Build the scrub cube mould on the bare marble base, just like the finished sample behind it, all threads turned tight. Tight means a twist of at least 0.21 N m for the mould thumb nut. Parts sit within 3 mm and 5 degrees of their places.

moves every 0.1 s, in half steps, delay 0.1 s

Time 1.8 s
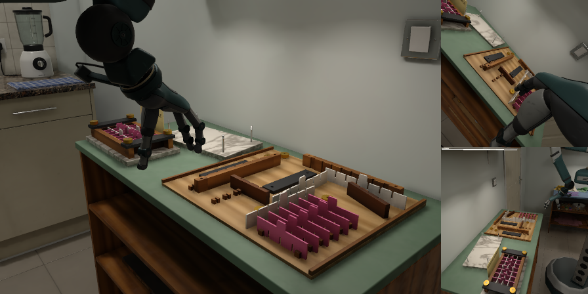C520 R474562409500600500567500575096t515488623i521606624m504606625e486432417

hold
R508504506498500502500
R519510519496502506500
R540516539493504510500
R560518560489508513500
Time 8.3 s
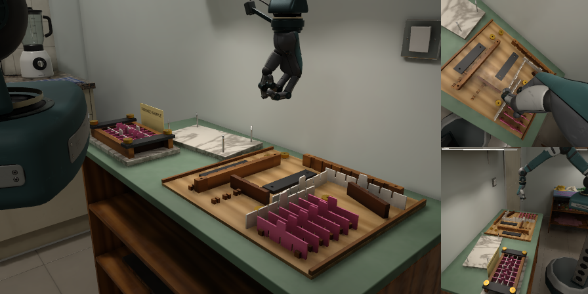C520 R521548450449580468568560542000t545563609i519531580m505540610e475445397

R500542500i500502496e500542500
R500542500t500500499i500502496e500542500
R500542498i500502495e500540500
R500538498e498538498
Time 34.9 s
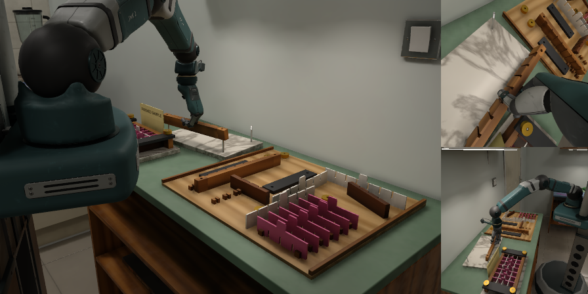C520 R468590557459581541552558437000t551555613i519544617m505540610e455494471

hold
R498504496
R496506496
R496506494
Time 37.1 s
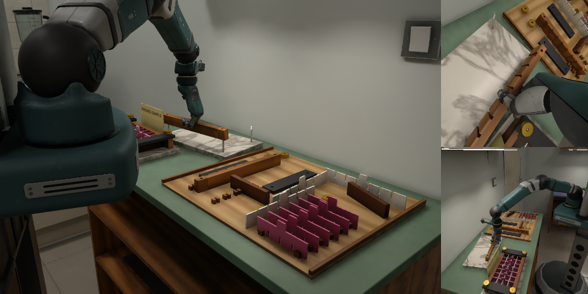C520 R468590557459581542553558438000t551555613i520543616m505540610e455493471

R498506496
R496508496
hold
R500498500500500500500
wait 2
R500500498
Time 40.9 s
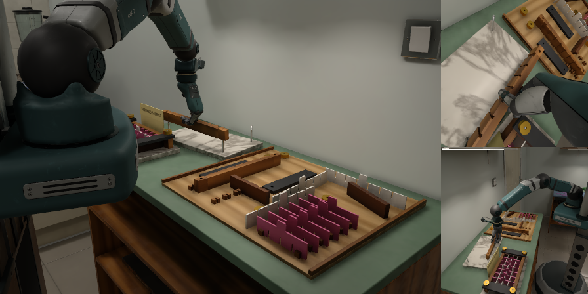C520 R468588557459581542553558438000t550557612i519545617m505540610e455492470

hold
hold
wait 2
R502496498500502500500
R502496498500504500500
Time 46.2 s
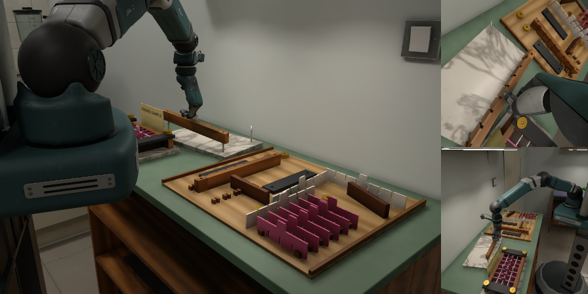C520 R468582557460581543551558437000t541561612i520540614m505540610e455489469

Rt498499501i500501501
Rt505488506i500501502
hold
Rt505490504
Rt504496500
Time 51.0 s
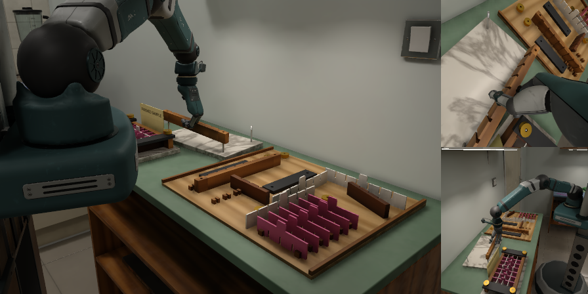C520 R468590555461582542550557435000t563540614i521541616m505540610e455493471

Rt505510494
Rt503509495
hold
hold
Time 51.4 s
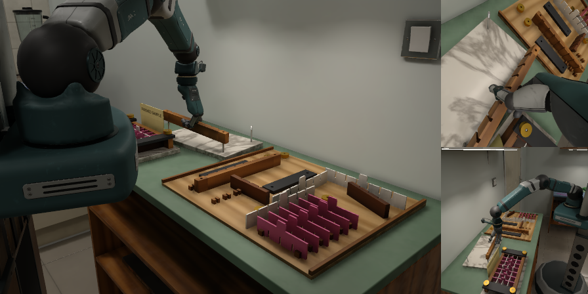C520 R468590556461582542550557435000t570549608i521542616m505540610e455493471

R506482502
R508470496
R525472478
R541490456t499501500
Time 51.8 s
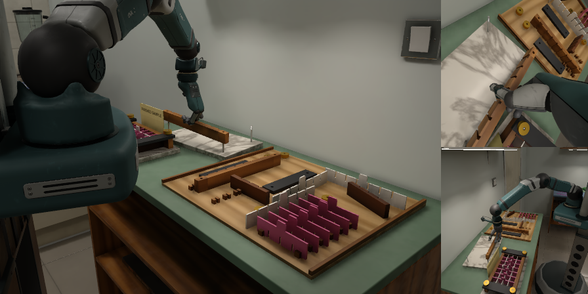C520 R471586554461582542550558436000t570550608i521543617m505540610e456489469

R547500447t495500503
R545502445498500502500t493500504
R545502445t493500504
R545502445t495500502
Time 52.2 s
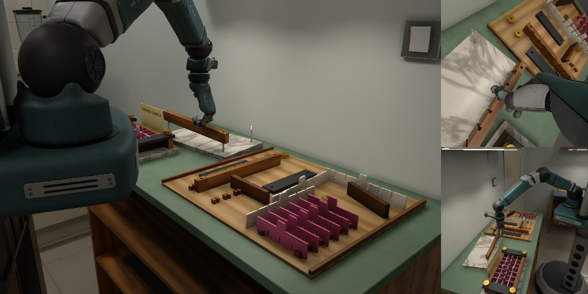C520 R480586543460582542550557435000t563550611i521542617m505540610e462481464

R547502445t497500501
R545504447t498500501
R535512458
R524520471t499500500
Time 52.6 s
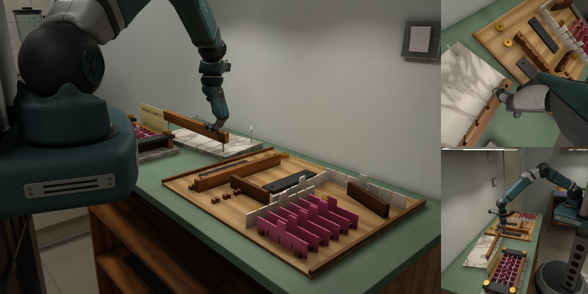C520 R489587532460581542550558435000t560550613i521542617m505540610e466476459

R513524487
R504522496
R500520500t500502499
R498518500498500502500t499504499
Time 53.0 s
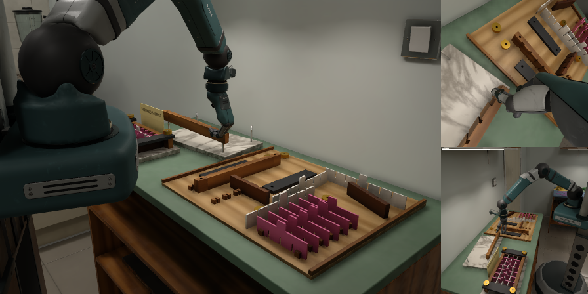C520 R491591531460581542550558436000t562548612i521542617m505540610e468478460

Rt499506499
Rt498507499
R498502498t498507498
hold
Rt498505498
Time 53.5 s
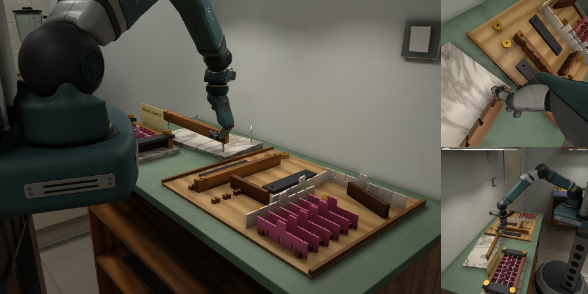C520 R491593531459581541550558435000t564551610i521542617m505540610e468479460

R502502502500498500500t499503499
R504502506t499501499
R507500508498498500500t500498500
R507498510t499496501
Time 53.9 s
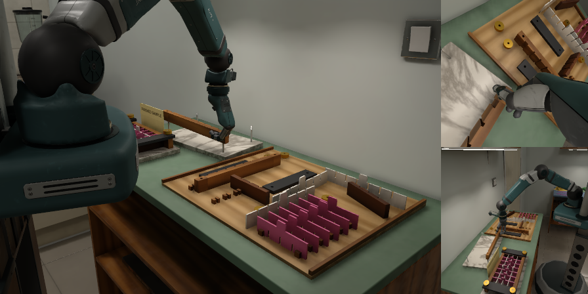C520 R492593532459582541551558436000t564553609i521542617m505540610e469480461

R506498506500498500500t497497503
Rt496499503
hold
Rt498500501
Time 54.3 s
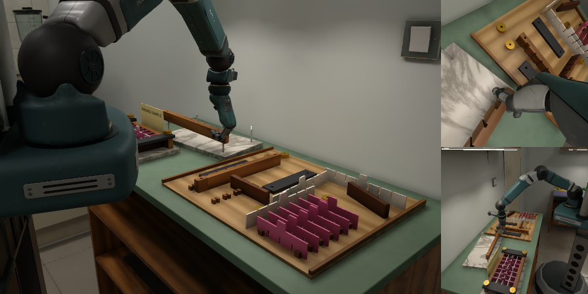C520 R493593532458582540551558436000t561550612i521542616m505540610e469481461

Rt487508500
Rt487509499
Rt487509499
R500500500t486513496
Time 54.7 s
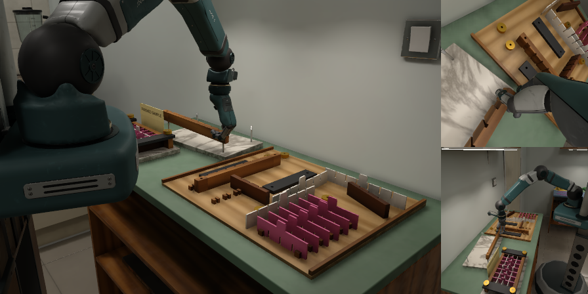C520 R493593533458581540551558436000t554553613i521543617m505540610e469481461

Rt486514496
hold
Rt490509498
hold
Rt490508499
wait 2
R500498498
R500494498
R500492498
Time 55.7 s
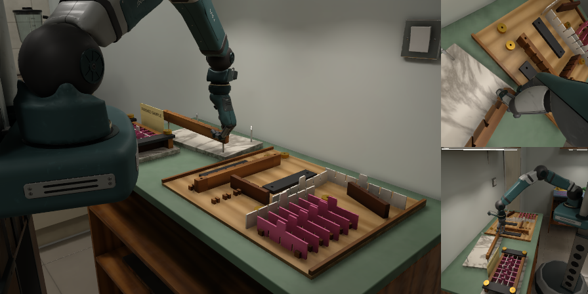C520 R493592533458581540551558436000t554554613i521544617m505540610e469481461

R500488498
R500486498
R500484498
hold
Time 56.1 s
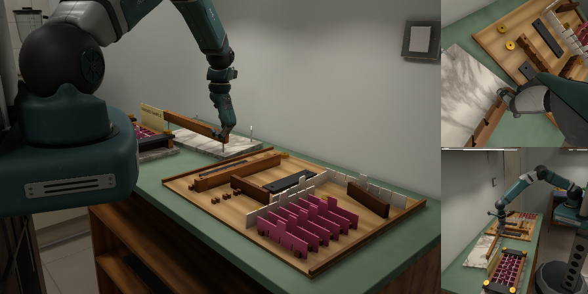C520 R493591533458582540551557436000t553556612i521546618m505540610e469480461

hold
Ri501500500
Ri500501500
Rt506490503i499500500
Rt509483504
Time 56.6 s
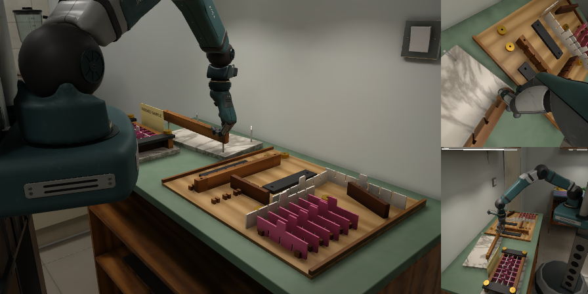C520 R493590533458581540551558436000t551556612i521544617m505540610e469480461

Rt509481504
Rt507488502i501500500
Rt501502499i501500500
Rt499509497
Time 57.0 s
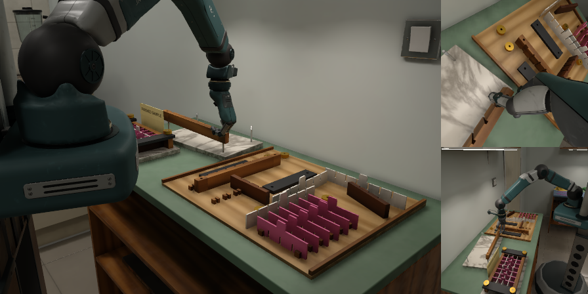C520 R493590533458581540551558436000t561539616i521543617m505540610e469480461

Rt499510497
Rt500506497
Rt501503498
hold
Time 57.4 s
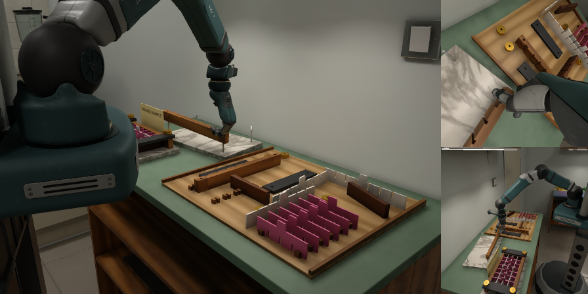C520 R493590533458581540551558436000t560550612i521543617m505540610e469480461

hold
R498484500
R492470505
R471472522
R451486543502500498500t499500500
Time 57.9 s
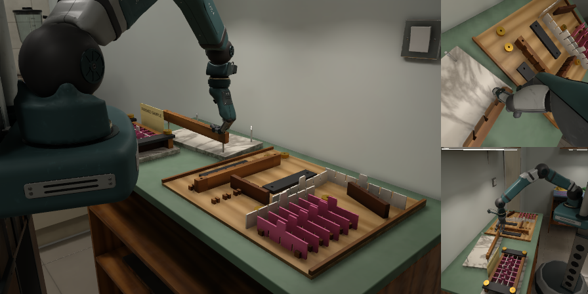C520 R491586534458581540551558436000t561550612i521543617m505540610e467478460

R441496554t499500501
R440496556502502498500
R441494554
R441494554502500498500
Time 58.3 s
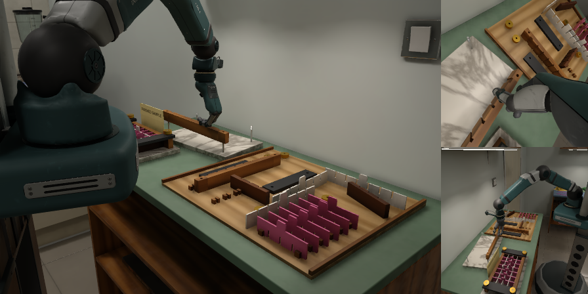C520 R479585545460581542551558436000t560550613i521543617m505540610e460482465

R441496554504500498500
R442496557
R440494556
R443496553502500500500
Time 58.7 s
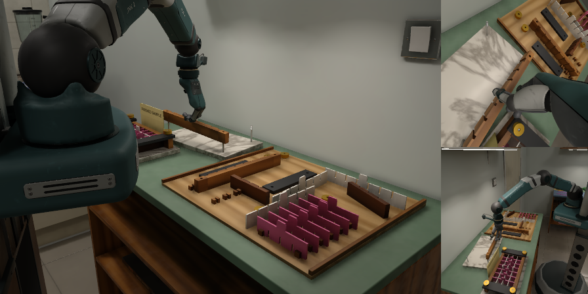C520 R467584556460581543552558437000t560550613i521543617m505540610e454490470

R449504547504500498500
R460512536
R479518521
R494520508
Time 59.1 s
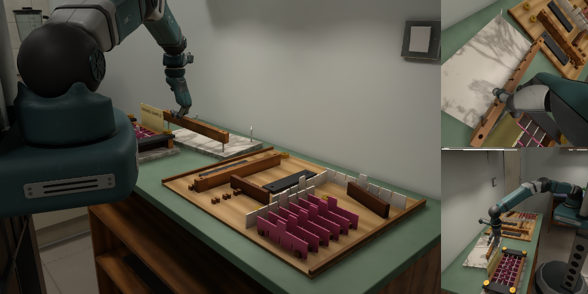C520 R457585565461581544552559438000t560550613i521543617m505540610e449499474

R502516502
R502516502
hold
hold
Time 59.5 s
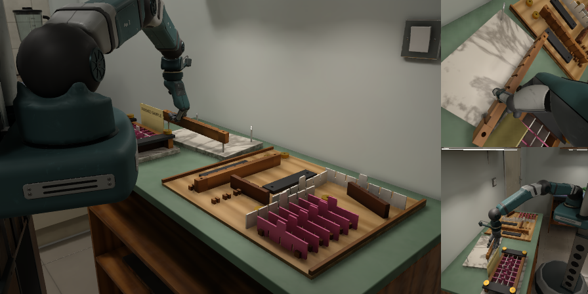C520 R457588566461581544552559438000t560550613i520541616m505540610e449501474

hold
hold
Rt487506500
Rt485510499
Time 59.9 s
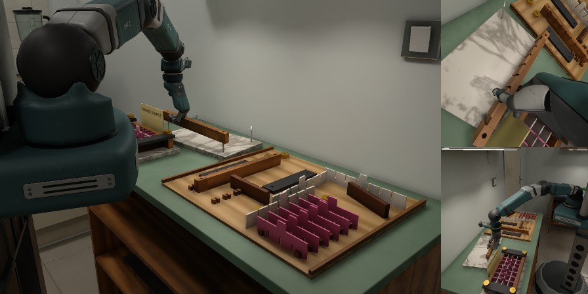C520 R457588566461581544552559438000t560550613i521542616m505540610e449501474

Rt486509499
Rt483513496
Rt483516495
Rt482515495
Rt487511497
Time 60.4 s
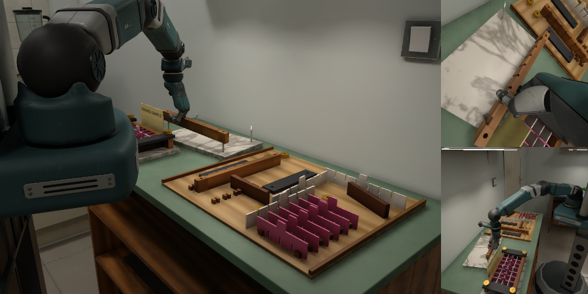C520 R457588566461580545552559438000t552553613i521543617m505540610e449501474

hold
Rt487511498
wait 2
R504502498
R504500498
hold
R504498500
R506498500
hold
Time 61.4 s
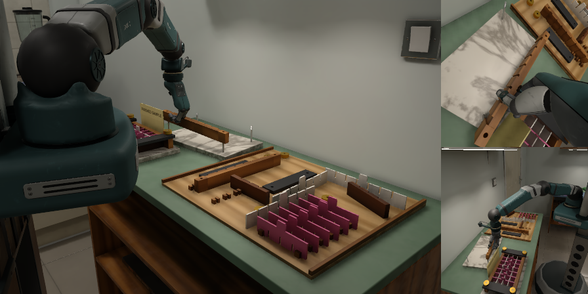C520 R457588566461581544552559438000t553554613i521544617m505540610e449502474

R508500502
hold
hold
R508498502
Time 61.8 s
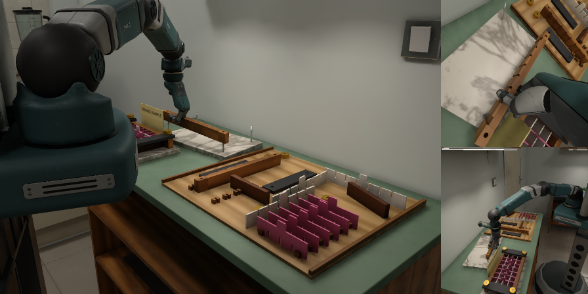C520 R457588566461581544552559438000t552554613i521544617m505540610e449502475

R508496502
hold
R508494502
hold
R508492502
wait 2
R508496500
R506498498
R506500498
